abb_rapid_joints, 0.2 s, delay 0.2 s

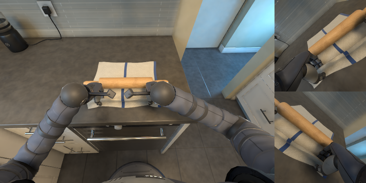R joints 36 27 -57 128 14 -105 65, 436 -77 930, -1 0 -100, 100 -3 -1, 19, tips 15 27 125, 21 61 125, 4 60 125, -12 56 122, -28 58 109. L joints 17 27 -30 132 13 -99 40, 444 151 930, -1 -1 -100, -100 3 1, 18, tips 15 -28 125, 21 -62 125, 4 -61 125, -13 -57 122, -27 -58 109. Torso joints 736. Base. Camera 120 -4 1437, 58 -3 -81, -5 -100 0
T_ROB_R: MoveAbsJ [35.9,27.3,-57.4,128.0,13.7,-104.7,65.2], vmax, fine, tool0;
T_ROB_R: g_MoveTo 18.9;
T_ROB_R: Set_thumb [14.8,27.0,124.9];
T_ROB_R: Set_index [20.6,61.5,125.3];
T_ROB_R: Set_middle [4.1,60.4,125.1];
T_ROB_R: Set_ring [-12.4,55.6,122.0];
T_ROB_R: Set_little [-27.8,57.8,109.3];
T_ROB_L: MoveAbsJ [16.9,27.5,-30.5,131.6,12.9,-99.2,39.8], vmax, fine, tool0;
T_ROB_L: g_MoveTo 18.3;
T_ROB_L: Set_thumb [15.2,-28.4,124.6];
T_ROB_L: Set_index [20.6,-62.1,125.3];
T_ROB_L: Set_middle [4.0,-61.3,125.3];
T_ROB_L: Set_ring [-12.6,-56.8,121.5];
T_ROB_L: Set_little [-27.1,-58.4,109.3];
Set_torso [735.6];
Set_base [0.0,0.0,0.0];

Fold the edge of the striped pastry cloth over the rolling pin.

T_ROB_R: MoveAbsJ [36.1,27.2,-57.3,126.6,13.7,-103.5,64.7], vmax, fine, tool0;
T_ROB_R: g_MoveTo 2.8;
T_ROB_R: Set_thumb [14.9,35.8,124.7];
T_ROB_R: Set_index [20.6,53.5,125.3];
T_ROB_R: Set_middle [4.1,52.3,125.1];
T_ROB_R: Set_ring [-12.4,46.8,121.1];
T_ROB_R: Set_little [-28.0,48.6,109.3];
T_ROB_L: MoveAbsJ [17.3,27.4,-30.4,130.0,13.4,-98.3,39.2], vmax, fine, tool0;
T_ROB_L: g_MoveTo 2.3;
T_ROB_L: Set_thumb [15.1,-37.5,124.7];
T_ROB_L: Set_index [20.5,-53.9,125.4];
T_ROB_L: Set_middle [4.0,-53.2,125.3];
T_ROB_L: Set_ring [-12.7,-48.7,121.6];
T_ROB_L: Set_little [-27.2,-50.2,109.4];
Set_base [-0.1,0.0,0.0];
